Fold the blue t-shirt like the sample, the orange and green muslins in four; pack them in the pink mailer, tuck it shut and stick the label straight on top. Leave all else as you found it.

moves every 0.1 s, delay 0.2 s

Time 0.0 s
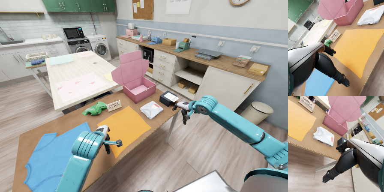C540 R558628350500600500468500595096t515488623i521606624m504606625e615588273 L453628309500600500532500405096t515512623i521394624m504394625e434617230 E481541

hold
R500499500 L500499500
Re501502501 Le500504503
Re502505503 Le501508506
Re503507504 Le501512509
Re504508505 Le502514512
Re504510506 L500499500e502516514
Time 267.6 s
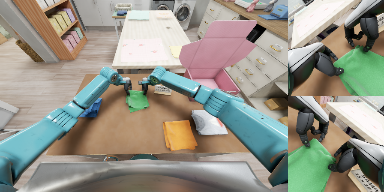C554 R500633358480596480481516597020t515522624i515572625m506543574e571577297 L476633358521596480484483403021t515478625i515428626m507456574e421591284 E500554

R503483506506500500500 L497483506506500500500
R503483505507500500500 L497483504508500500500
R502485503508500500500 L498485503508500500500
R501488501507500500500 L498489502506500500500
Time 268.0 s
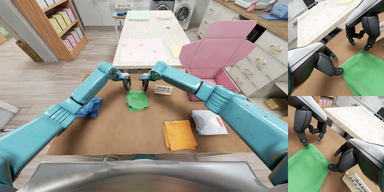C554 R501627361480597486481510598020t515522624i515572625m506543574e574575298 L474626361521597486484489402021t515478625i515428626m507456574e418589284 E500554

R502492500505500500500 L499492501505500500500
R501496500 L500495500
hold
hold
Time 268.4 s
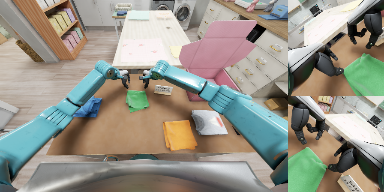C554 R502622362480598495481501598020t515522624i515572625m506543574e576575298 L474622362520598495484498401021t515478625i515428626m507456574e417589283 E500554

hold
hold
L499499497501503501500t500494500i500504500
L499498494502506502500i500506500
L498497489503509502500t500496499i500502499
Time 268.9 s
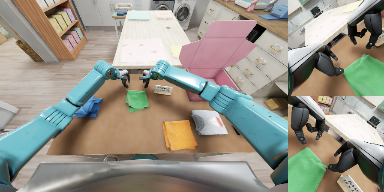C554 R502622362480598495481502598020t515522624i515572625m506543574e576575298 L473621361519598495481499402018t515475625i515430626m507456574e416589283 E500554

L499496486504512503500t500493498i500506498
L499496482505514504500t500499500i500502500
L499497480505516504500t500501500
L499498479504517503500
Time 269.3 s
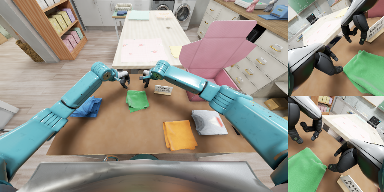C554 R502622362480598495481502598020t515522624i515572625m506543574e576575298 L473620356515599498467503406009t515470624i515435624m507456574e411589280 E500554

L500499478503518503500
L502500477502518504500
L503501478502518504500
L504503478501518503500
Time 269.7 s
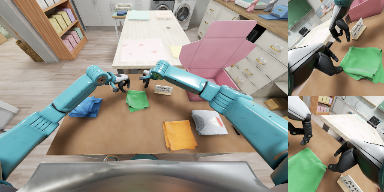C554 R502622362480598495481502598020t515522624i515572625m506543574e576575298 L473620347509600500444506418012t515472624i515434626m507456574e404588277 E500554

L505504477501518503500
L508506476500518503500
L510508476500518503500
L512510476500517502500
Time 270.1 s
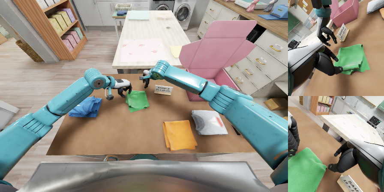C554 R502622362480598495481501598020t515522624i515572625m506543574e576575298 L476622336504600500422503438013t515473624i515434626m507456574e401587275 E500554

L513512475500517502500
L513512477500516502500
L512511480500514502500
L509509485500511501500
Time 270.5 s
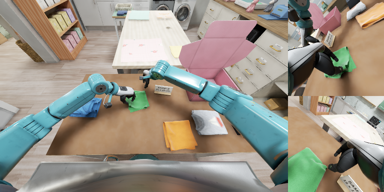C554 R502622362480598495481502598020t515522624i515572625m506543574e576575298 L480626327501600501410501456013t515473624i515434626m507456574e401588274 E500554

L506506489500508501500
L503503494
L501501499499501500500
hold
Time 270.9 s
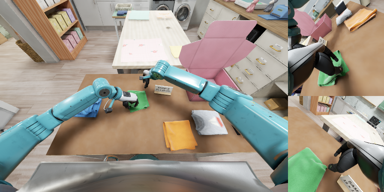C554 R502622362480598495481501598020t515522624i515572625m506543574e576575298 L483629322499600501405500467013t515473624i515434626m507456574e402589274 E500554

hold
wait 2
L501502500500499500500t500502500i500498500
L501504500
L501507500500497500500i500498500
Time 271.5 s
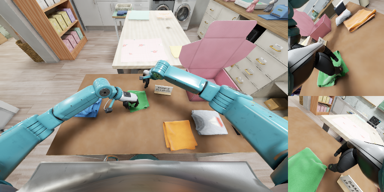C554 R502622362480598495481501598020t515522624i515572625m506543574e576575298 L483629322500600500406500467013t515473624i515434626m507456574e403589274 E500554

L502509501501496500500
L502511501500496500500
L502512502500495500500
L502511501500495500500
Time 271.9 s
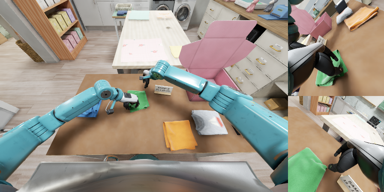C554 R502622362480598495481501598020t515522624i515572625m506543574e576575298 L484632322500600500407500463015t515474624i515432626m507456574e403591273 E500554

L502509501501496500500
L501508501500497500500
L501506501500498500500
hold
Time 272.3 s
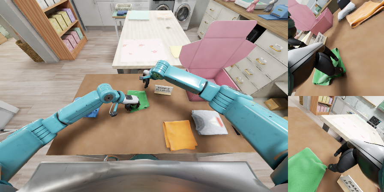C554 R502622362480598495481501598020t515522624i515572625m506543574e576575298 L484636323500600500410500457015t515474624i515432626m507456574e405593272 E500554

hold
hold
L500502500
L500505500
L500507500
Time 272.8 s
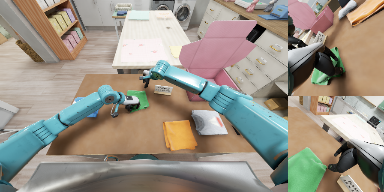C554 R502622362480598495481501598020t515522624i515572625m506543574e576575298 L485637323500600500410500456015t515474624i515432626m507456574e405593271 E500554

L500507500
L500506500
L500506499
L499505499
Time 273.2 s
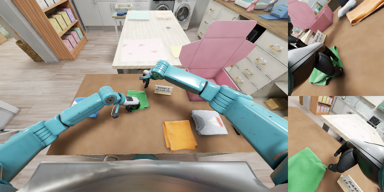C554 R502622362480598495481501598020t515522624i515572625m506543574e576575298 L485640323500600501410500456015t515474624i515433625m507456574e405594271 E500554

L499504499i499498500
hold
Li499497500
Li500497501
hold
Li500497501
hold
Li499496501
Lt500498500i500500501
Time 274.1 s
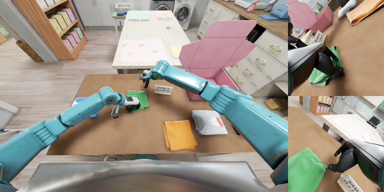C554 R502622362480598495481501598020t515522624i515572625m506543574e576575298 L485640323501600501410501456014t515474624i515433625m507456574e405594271 E500554

Lt500495500i500503500
Li500504500
L499504499t500496500i500505500
Lt500496500
Li501505500
L498504499t500496500i501506500
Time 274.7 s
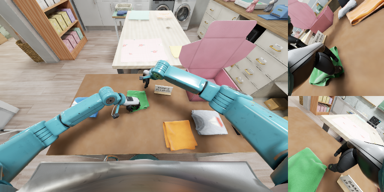C554 R502622362480598495481501598020t515522624i515572625m506543574e576575298 L485640323501600501410501456007t515468624i515436626m507456574e405594271 E500554

Lt500496500i501506500
Lt500496500i501506500
L498504499t500496500i501507499
Lt500496500i501507499
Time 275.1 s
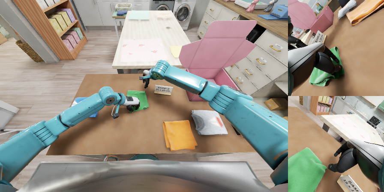C554 R502622362480598495481501598020t515522624i515572625m506543574e576575298 L485640323501600501410501456000t515464624i516442626m507456574e405594271 E500554

Lt500496500i501507499
Lt500496500
Lt500496500i501504499
Lt500495500i501504499
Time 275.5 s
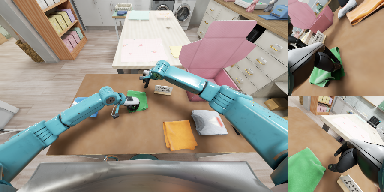C554 R502622362480598495481501598020t515522624i515572625m506543574e576575298 L485640323500600501410501456000t515460624i517447626m507456574e405594271 E500554

Lt500494500
hold
Lt500494499i500504499
hold
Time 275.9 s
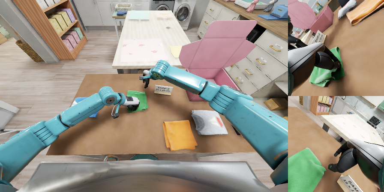C554 R502622362480598495481501598020t515522624i515572625m506543574e576575298 L485640323500600501410501456000t515458626i517448626m507456574e405594271 E500554

hold
Lt501491498
Lt502485495i502510496m500500498
Lt502478492i503516493m500500497
L499503500t502477491i503519492m500500497
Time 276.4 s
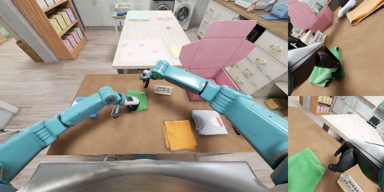C554 R502622362480598495481501598020t515522624i515572625m506543574e576575298 L485640323500600501410500456000t515458626i516448626m507456573e405594271 E500554

Li503519492m500500497
Lm500500497
Lm500500497
Lm500500497
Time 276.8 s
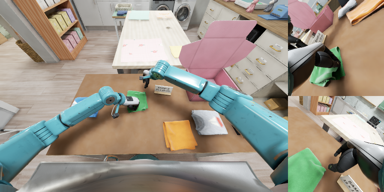C554 R502622362480598495481501598020t515522624i515572625m506543574e576575298 L485640323500600501410500456000t513455625i518448626m507456569e405594271 E500554

Lm500500497
L499504499m500500497
Lm500500497
Lm500500497
hold
Lm500499498
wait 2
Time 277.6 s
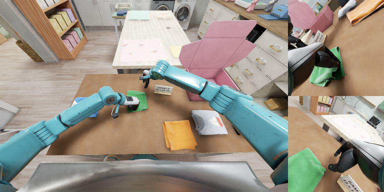C554 R502622362480598495481501598020t515522624i515572625m506543574e576575298 L485640323500600501410501456000t513455625i518448626m507455563e405594271 E500554

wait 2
L500498499t504482493i502516493m500501500
L499496499t503495497i500506497m500502503
L500491499499500500500t502509499i497496499m500502508
R500499500 L499486500499499500500t502516501i493487501m500501510
L497483502499496500500t504514501m500501507
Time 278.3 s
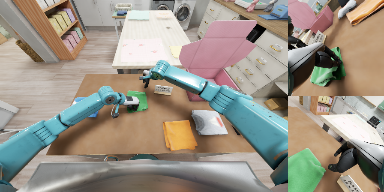C554 R502622362480598495481502598020t515522624i515572625m506543574e576575298 L485638323500600500410500456000t512455623i520448625m507457566e405593271 E500554

L493484504500492500500i497493500m500500504
L489485507500487500500
L486487508500483500500t500501500i499499500
L486491510500482500500
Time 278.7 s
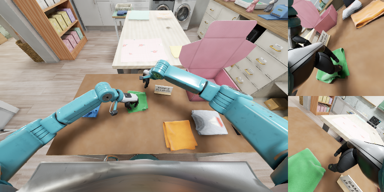C554 R502622362480598495481501598020t515522624i515572625m506543574e576575298 L482631324500600499416500446006t515468624i515438625m507457574e403592271 E500554

L487496510500483500500
L488499510500484500500
L489500510500485501500
L490501511500486501500
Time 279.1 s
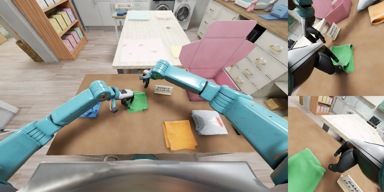C554 R502622362480598495481501598020t515522624i515572625m506543574e576575298 L476629329500600499434500425007t515469624i515438626m507457574e402593269 E500554

L491502511500485500500
L491503511500485500500
L491503511500486500500
L492504511500487500500
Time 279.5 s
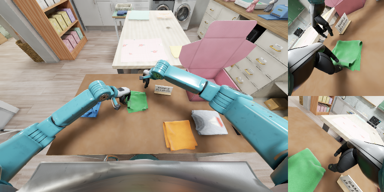C554 R502622362480598495481502598020t515522624i515572625m506543574e576575298 L472629333500600499449499414007t515469624i515438626m507457574e404594268 E500554

L493504511501488501500
L495503508501491501500
L497503505500494500500
L499502503500497500500
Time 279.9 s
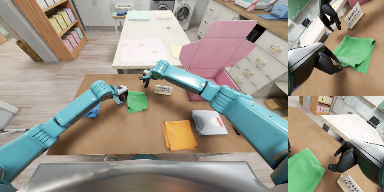C554 R502622362480598495481502598020t515522624i515572625m506543574e576575298 L469631337500600500464500407007t515469624i515438626m507457574e406596268 E500554

hold
L500500500
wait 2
L501499499500502500500t500505500i500496500
L501498498500505500500t500506500i500495500
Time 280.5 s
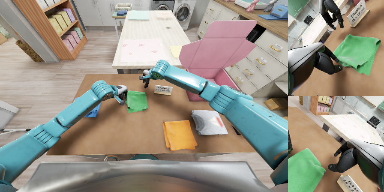C554 R502622362480598495481501598020t515522624i515572625m506543574e576575298 L469631338500600500467500406007t515469624i515438626m507457574e407596268 E500554

L502498496500508500500
L502497495500510500500
L503497494500512500500
L503497494500514500500
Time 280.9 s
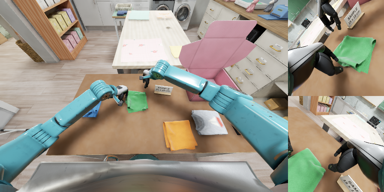C554 R502622362480598495481501598020t515522624i515572625m506543574e576575298 L470630336500600500455499411015t515474624i515433626m507457574e405595268 E500554

L503497494500515500500
L503498494500516499500
L504499494500516499500
L503499495500515500500
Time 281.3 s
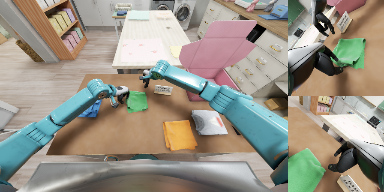C554 R502622362480598495481501598020t515522624i515572625m506543574e576575298 L471629334500600500436500423015t515474624i515433626m507457574e401592269 E500554

L504499495500515500500
L504499495500515500500
L503499495500515500500
L503500495500515500500
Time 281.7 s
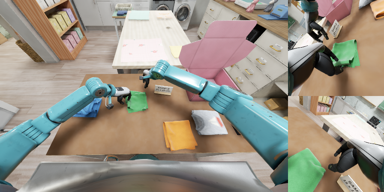C554 R502622362480598495481501598020t515522624i515572625m506543574e576575298 L473628332500600500421500439015t515474624i515433626m507457574e400590271 E500554

L503501495500517500500
L504501495500518500500
L504502495499518500500
L505502496499518499500
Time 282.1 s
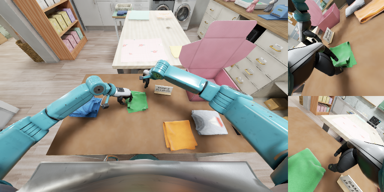C554 R502622362480598495481501598020t515522624i515572625m506543574e576575298 L474629330500600501410500457015t515474624i515433626m507457574e399587273 E500554

L504503496500516500500
L503504497500514500500
L502505498500511500500
L501507499500508500500
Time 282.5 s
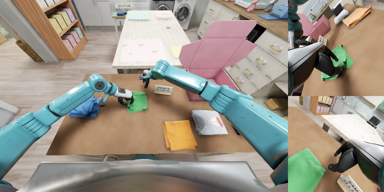C554 R502622362480598495481501598020t515522624i515572625m506543574e576575298 L476630328500600500402500480015t515474624i515433626m507457574e401586276 E500554

L501511499500505500500
L500515500500503500500
L500514500500502500500
L500510500
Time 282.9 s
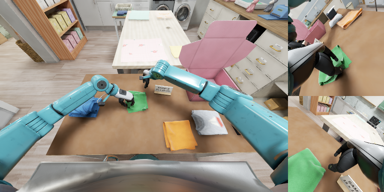C554 R502622362480598495481501598020t515522624i515572625m506543574e576575298 L476635328500600500401500489015t515474624i515433626m507457574e403587276 E500554

L500505499
L500502500
hold
hold
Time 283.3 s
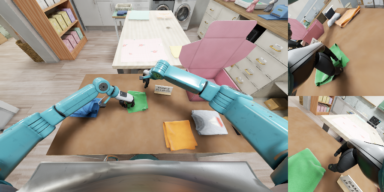C554 R502622362480598495481501598020t515522624i515572625m506543574e576575298 L476637328500600500401500489015t515474624i515433626m507457574e403588276 E500554

L500500500
Lt500494500i500506500
hold
Lt500494500i500507500
Lt500495500i501507500
Lt500496500i501507500
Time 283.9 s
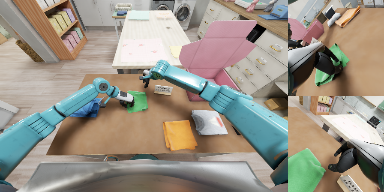C554 R502622362480598495481501598020t515522624i515572625m506543574e576575298 L476637328500600500401500489007t515469624i515438626m507457574e403588276 E500554

Lt500496500i501507500
Lt500495500i501507499
Lt500495500i501507499
Lt500495500i501507498
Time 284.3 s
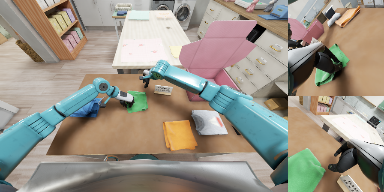C554 R502622362480598495481501598020t515522624i515572625m506543574e576575298 L476637328500600500401500489000t515464625i516446626m507457574e403588276 E500554

Lt500494499
Lt500496499i500503499
Lt500490497i501509497m500500499
Lt501484495i502515495m500500497
Lt502480493i504518493
Lm500500497
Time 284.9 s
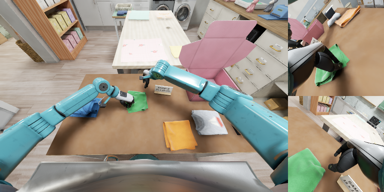C554 R502622362480598495481501598020t515522624i515572625m506543574e576575298 L476637328500600500401500489000t515463625i516448626m507457572e403588276 E500554

Lm500500497
Lm500500497
Lm500500497
Lm500500497
Lm500500497
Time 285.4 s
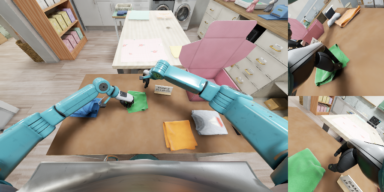C554 R502622362480598495481501598020t515522624i515572625m506543574e576575298 L476637328500600500401500489000t515463625i516449626m507457569e403588276 E500554

Lm500500497
Lm500500497
Lm500499498
hold
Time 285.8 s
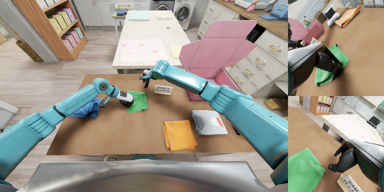C554 R502622362480598495481501598020t515522624i515572625m506543574e576575298 L476637328500600500401500489000t515463625i516449626m507457565e403588276 E500554

Lm500499499
Lm500499499
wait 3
L500499499
L501497498
L501495497499499500500
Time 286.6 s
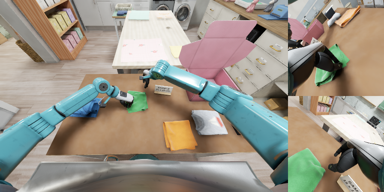C554 R502622362480598495481502598020t515522624i515572625m506543574e576575298 L476637327500600500401500489000t515463625i516449626m507455563e403588276 E500554

L501493496
L501493495500498500500
L502494493500497500500
L503495492500496500500
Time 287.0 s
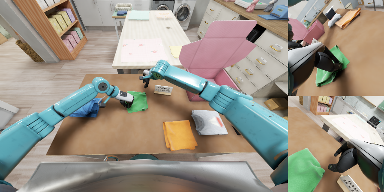C554 R502622362480598495481502598020t515522624i515572625m506543574e576575298 L477634325500600500401500487000t515463625i516449626m507455563e402588276 E500554

L503495492500496500500
L503496492500495500500t502480493
L503498492500495500500
L502499494500496500500
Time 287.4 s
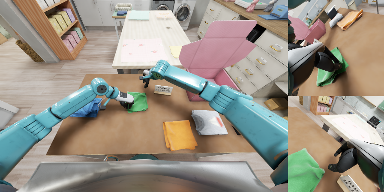C554 R502622362480598495481502598020t515522624i515572625m506543574e576575298 L478632322500600500402500480000t515463625i516449626m507455563e401588274 E500554

L501499496500497500500
hold
L500500499
hold
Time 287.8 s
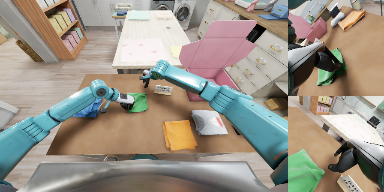C554 R502622362480598495481502598020t515522624i515572625m506543574e576575298 L478632321500600500403500477000t515463625i517449626m507455563e400589272 E500554

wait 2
Lt501489496i501508497m500501503
Lt500507499i499487501m500502507
Lt500518499i498476501m500501507
Lt500521499i499476499m500500506
Lt500516500i499482499m500500502
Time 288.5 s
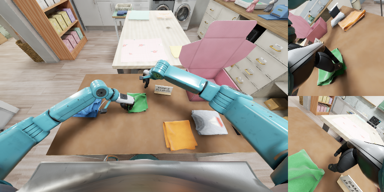C554 R502622362480598495481501598020t515522624i515572625m506543574e576575298 L478632321500600500403500477005t515468624i516440627m507457568e400589272 E500554

Lt500507500i500493499m500500502
Lt500501500m500500504
hold
hold
